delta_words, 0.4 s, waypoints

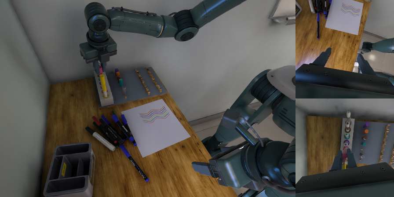R -169 365 528, -17 96 21, 79 0 61, 15. L 167 370 180, -22 87 45, 90 0 43, 80. Base. Camera 501, 2 70 72, 100 -4 0

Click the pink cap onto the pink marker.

R right 0 tipaway 0 open 17 L right 0 B500500500
